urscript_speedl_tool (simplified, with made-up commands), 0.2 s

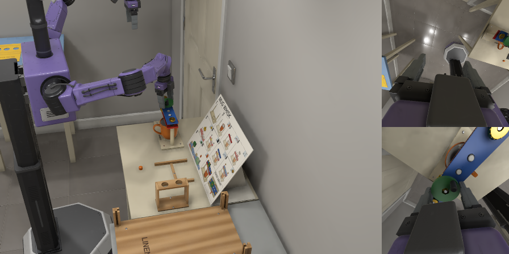R -90 1056 1715, 8 100 2, -49 6 -87, 67. L -278 794 2044, 0 100 0, 35 0 -94, 94. Base. Camera 1227, 2 57 82, 100 -3 0

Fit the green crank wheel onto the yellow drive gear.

right: speedl(in_tool([0.003, 0.001, 0.007, -0.20, -0.19, 0.00]), a=5)
right: rq_move(113)
left: speedl(in_tool([0.000, 0.000, 0.000, 0.00, 0.00, 0.00]), a=5)
left: rq_move(0)
set_base([0.000, 0.000, 0.00])
